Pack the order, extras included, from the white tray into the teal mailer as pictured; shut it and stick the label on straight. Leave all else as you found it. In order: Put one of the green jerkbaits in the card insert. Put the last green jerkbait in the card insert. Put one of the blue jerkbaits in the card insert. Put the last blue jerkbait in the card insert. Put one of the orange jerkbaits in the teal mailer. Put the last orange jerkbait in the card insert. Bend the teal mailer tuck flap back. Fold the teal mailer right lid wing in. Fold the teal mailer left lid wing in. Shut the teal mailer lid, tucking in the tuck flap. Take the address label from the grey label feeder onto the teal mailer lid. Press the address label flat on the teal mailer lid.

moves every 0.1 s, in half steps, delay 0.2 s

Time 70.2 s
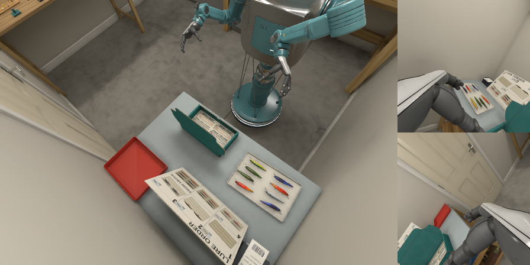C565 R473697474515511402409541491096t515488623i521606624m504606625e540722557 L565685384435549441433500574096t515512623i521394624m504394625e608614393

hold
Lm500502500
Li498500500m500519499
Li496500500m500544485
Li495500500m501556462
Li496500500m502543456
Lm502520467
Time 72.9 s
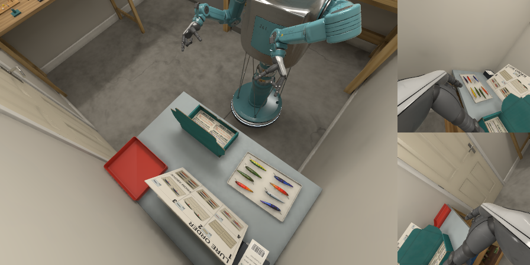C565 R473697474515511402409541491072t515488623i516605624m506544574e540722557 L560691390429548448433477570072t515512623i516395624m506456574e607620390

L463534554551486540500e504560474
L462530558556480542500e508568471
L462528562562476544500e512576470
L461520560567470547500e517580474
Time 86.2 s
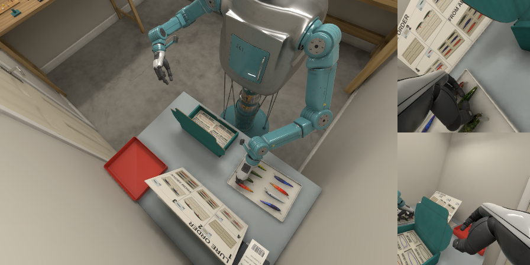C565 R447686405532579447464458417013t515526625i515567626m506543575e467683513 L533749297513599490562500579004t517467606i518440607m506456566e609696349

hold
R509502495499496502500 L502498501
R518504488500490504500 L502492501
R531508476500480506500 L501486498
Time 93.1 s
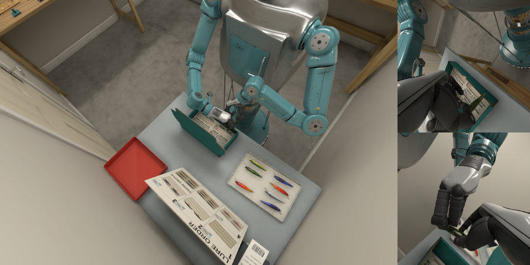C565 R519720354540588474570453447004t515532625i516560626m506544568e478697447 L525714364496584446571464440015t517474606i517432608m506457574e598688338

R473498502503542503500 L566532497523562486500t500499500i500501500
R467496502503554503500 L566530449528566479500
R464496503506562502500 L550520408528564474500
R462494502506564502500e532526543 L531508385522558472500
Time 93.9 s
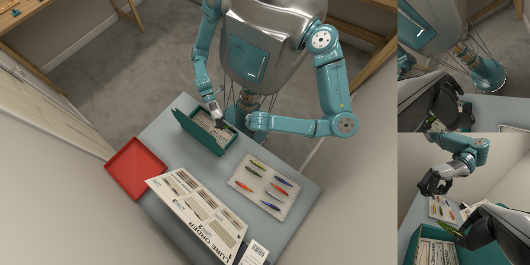C565 R505718355510592461513460409004t515532625i516560626m506544568e486705463 L542721339494597477492477403013t517473606i517433608m506457574e609670326

R468492526501566496500t501507498e533512513 L500524382508556475500e410466483
R458490535497564492500i501493498m500500499e519508523 L501526390512552475500e400454486
R443494546489554489500e512506544 L500526403512544477500e398458497
R421502557481538484500e497502576 L501534427507532481500e407476510
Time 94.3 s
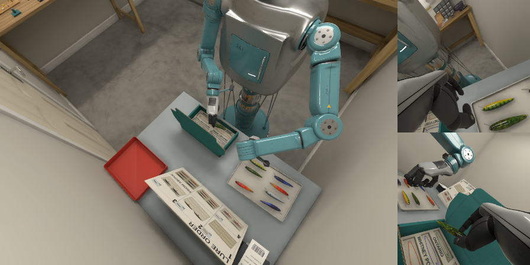C565 R497716360494592460468461414004t516532625i516560626m506544567e493708467 L543726315505599486451490414013t517473606i517433608m506457574e590664323

R410516558475522481500 L503538450503520488500e430494517
R413534545476512484500t501506498i501495498 L505532472500512494500
R429546527482506491500 L503524486
R453550509489502496500m500500501 L502514494
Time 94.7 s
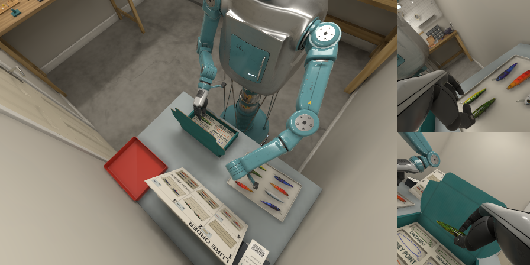C565 R479719371497585447447454429004t516532625i516560626m506544567e490706484 L544733304512599490436500423013t517473606i517433608m506457574e575661325

R473544498
R485532494498500499500
R493518495
hold
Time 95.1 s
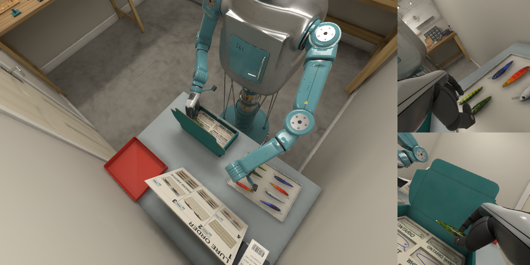C565 R472728371498582443445451432004t516533624i516560626m507544568e490706488 L544734304512599490436500423013t517473606i517433608m506457574e574662326

hold
hold
R497518492502502501500
R493536486
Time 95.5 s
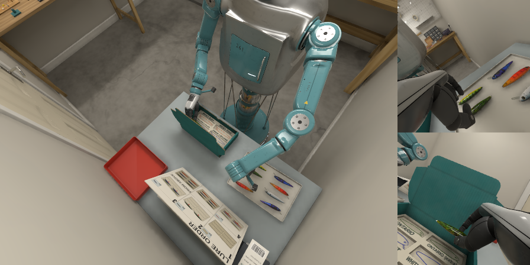C565 R472728371498582443445451432004t516533624i516560626m507544568e490706488 L544734304512599489436500423013t517473606i517433608m506457574e574662326

R491540485501502503500
R492540488501502503500
R494534489
R495528491
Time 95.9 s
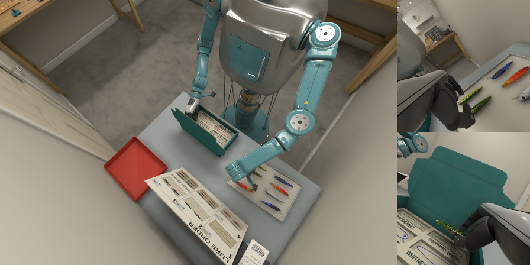C565 R470736368496583444445451432004t516533624i516560626m507544568e493707484 L544734304512599489436500423013t517473606i517433608m506457574e574662326

R494518493
R495512496t500504499i500496499
R498506499t500501500i500499500
Rt500499500i500501500
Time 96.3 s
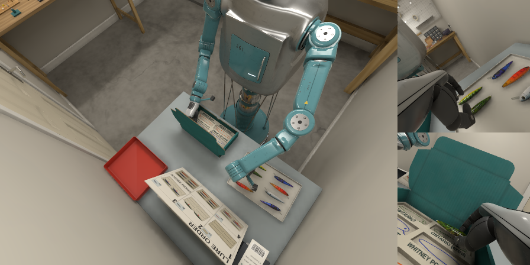C565 R469741366496583444445451432004t516533624i516560626m507544568e494708482 L544734304512599489436500423013t517473606i517433608m506457574e574662326

Rt500499500i500501500
Rt500498500i500502500
R500500500t500498500i500502500
hold
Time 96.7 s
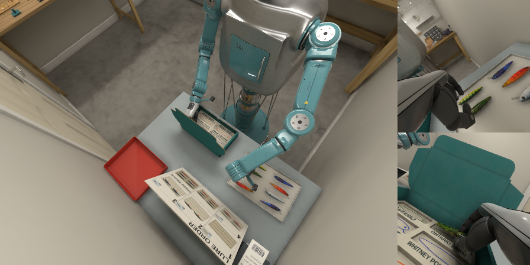C565 R469741366496583444445451432007t515531625i516562626m507544568e494708482 L544734304512599489436500423013t517473606i517433608m506457574e574662326

Rm500500502
Ri499501500m500499503
Rm500499503
Rm500499503
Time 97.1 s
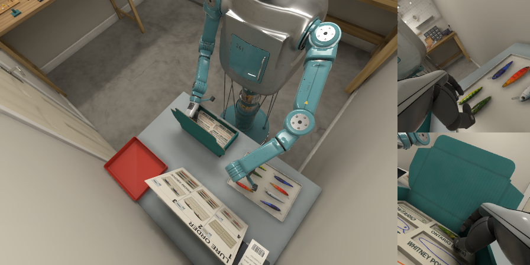C565 R469741366496583444445451432009t515529625i516564626m507543570e494708482 L544734304512599489436500423013t517473606i517433608m506457574e574662326

R501494503m500500502
R503486503m500500502
R508474507m500501502
R511464511t500501500
R512458513
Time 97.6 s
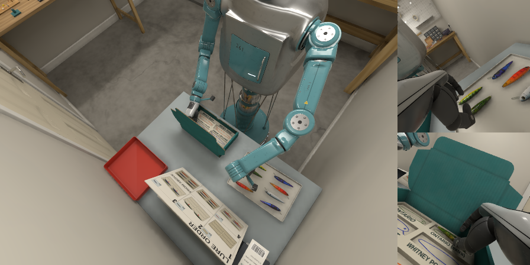C565 R469739367496583444445451432009t515529625i515564626m507543572e494708483 L544734304512599489436500423013t517473606i517433608m506457574e574662326

R512456513
R508472507
R503490503
hold
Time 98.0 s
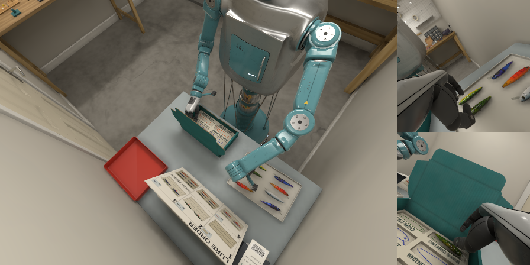C565 R472730370496583444445451432008t515530625i515564626m507543574e493707486 L544734304512599489436500423013t517473606i517433608m506457574e574662326

hold
L497500501501484503500
L495500502502468505500
L493498501503452510500
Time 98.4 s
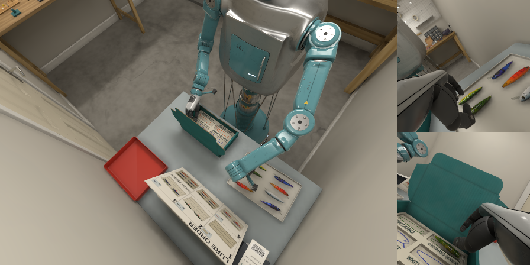C565 R472730370496583444445451432008t515530625i515564626m507543574e493707486 L544734304512599490437500423013t517473606i517433608m506457574e574662326

L490498503502440512500
L490498504501430513500
L491498507500424515500
L489496506500420517500e592504485
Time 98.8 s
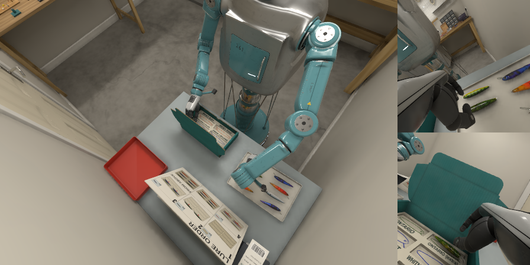C565 R472730370496583444445451432008t515530625i515564626m507543574e493707486 L542734305508600495471497404013t517473606i517433608m506457574e580663325

L489496506495420517500
L488496508493420517500
L488498508492420514500
L488498508492420514500
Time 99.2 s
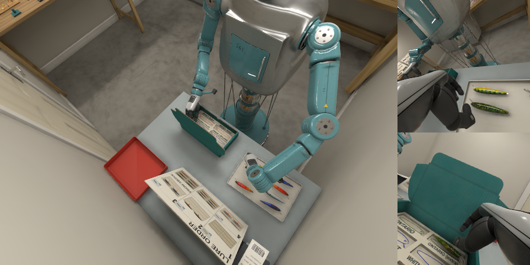C565 R472730370496583444445451432008t515530625i515564626m507543574e493707486 L539733306500600494529494404013t517473606i517433608m506457574e600665322

L487498510490422513500
L490500509487422510500e573484510
L490498509487420510500e558478506
L489498511488424508500e545494512
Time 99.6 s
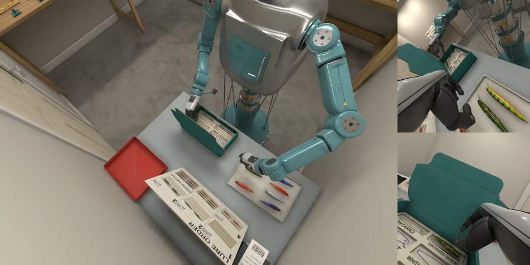C565 R472730370496583444445451432008t515530625i515564626m507543574e493707486 L537733307497599485577493437013t517473606i517433608m506457574e618663325

L491498511491428507500e530522521
L492496510491426505500e520538525
L493494506491424505500
L495492502490422504500
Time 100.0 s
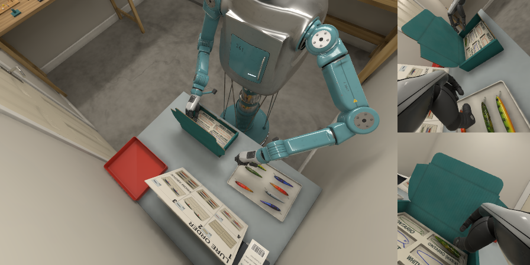C565 R472730370496583444445451432008t515530625i515564626m507543574e493707486 L535733308504597477599493489013t517473606i517433608m506457574e625666328

L497490501490420503500
L499490502491420501500
L502490501493424501500
L505502498494436500500
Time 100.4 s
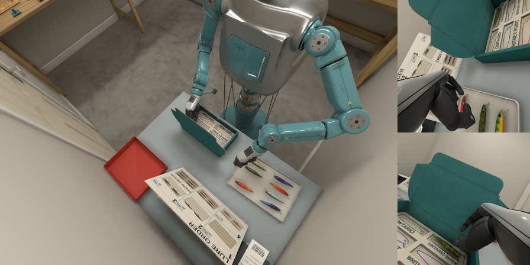C565 R472730370496583444445451432008t515530625i515564626m507543574e493707486 L535731309515596476589497545013t517473606i517433608m506457574e621676332

L510518496496450499500
L510526496498468499500
L508528497498486499500
L505520498
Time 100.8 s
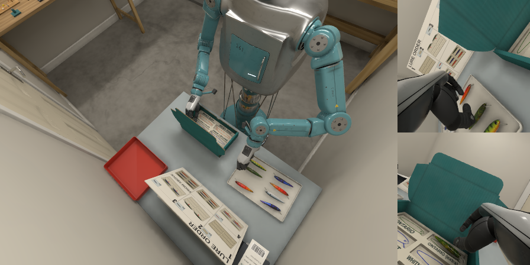C565 R472730370496583444445451432008t515530625i515564626m507543574e493707486 L537732308523596482562500578013t517473606i517433608m506457574e614683336

hold
hold
hold
L506520496501500498500
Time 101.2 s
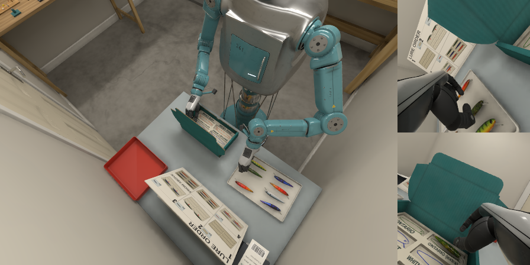C565 R472730370496583444445451432008t515530625i515564626m507543574e493707486 L538735308524595482559500580013t517473606i517433608m506457574e614684337

L511542494
L516550493
L514546493
L511534494
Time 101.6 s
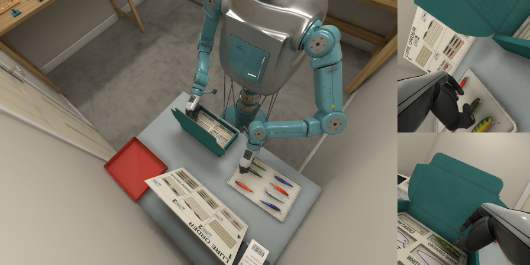C565 R472730370496583444445451432008t515530625i515564626m507543574e493707486 L540742307525595482559499580013t517473606i517433608m506457574e615686338

L508524497500502500500
L503514497
L501508498t501498500i501503500
L499506497t500499499i500502499e495496496
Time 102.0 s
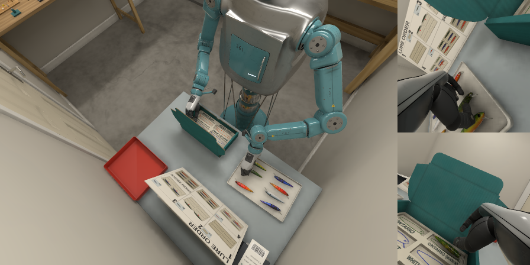C565 R472730370496583444445451432008t515530625i515564626m507543574e493707486 L542748306525595482560499580013t517473606i517433608m506457574e616686340

L496508494t501497499i501503499m500500497
L497508492i500503499
L496510494m500500497
L499510497t501498500m500500497
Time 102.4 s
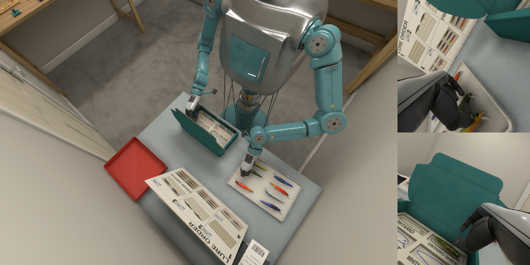C565 R472730370496583444445451432008t515530625i515564626m507543574e493707486 L541749305525595482560499580010t517471606i518436607m506456572e615686339

Lt501498500i500502500m500500497
Lm500500497
R500500500 Lt500498500i500502500m500500497
Lt500500501i500501501m500500506
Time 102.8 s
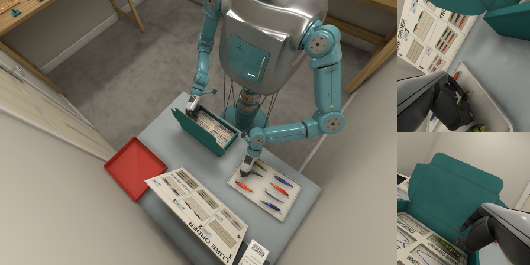C565 R472730370496583444445451432008t515530625i515564626m507543574e493707486 L541750304525595482560499580006t518468606i518438607m506456569e614686339

Lt500496501i500504501
Lt500500501i500501500m500500506
Lt500498499i500502499m500499500
Lm500500497
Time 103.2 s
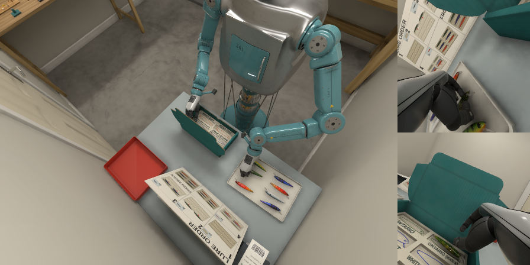C565 R472730370496583444445451432008t515530625i515564626m507543574e493707486 L541750304525595482560500580004t517467607i518440608m506457574e614686339

Lt500497498i500503499
Li500502499m500500497
Lm500500497
hold
